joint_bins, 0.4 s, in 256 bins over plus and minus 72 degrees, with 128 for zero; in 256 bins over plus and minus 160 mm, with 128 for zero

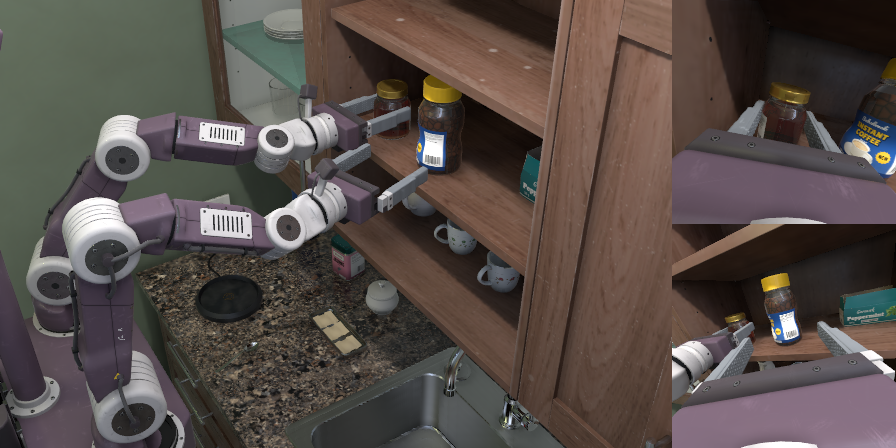R joints 7 -3 116 132 32 43, 574 -149 768, 96 28 0, 28 -96 0, 110. L joints -24 27 77 65 -31 119, 701 39 759, 100 7 0, 7 -100 0, 68. Torso joints 993. Camera -75 -1086 1446, 41 71 -57, 86 -52 -3

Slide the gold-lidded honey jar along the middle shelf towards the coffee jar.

128 128 128 128 128 128 255 128 128 127 129 128 127 132 128
